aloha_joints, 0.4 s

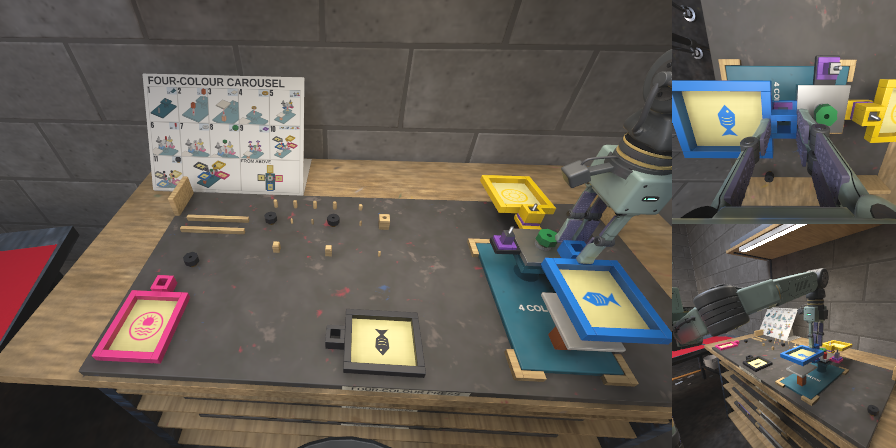R joints 89 106 -77 90 -73 102 -87, 615 -353 186, 0 0 -100, 100 1 0, 32. Torso joints 618. Base. Camera 239 5 553, 73 5 -68, 7 -100 0
[1.561, 1.855, -1.346, 1.566, -1.282, 1.788, -1.517, 0.26, 0.618, 0.000, 0.000, 0.000]

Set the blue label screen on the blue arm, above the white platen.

[1.570, 1.827, -1.369, 1.598, -1.306, 1.761, -1.507, 0.00, 0.618, 0.000, 0.000, 0.000]
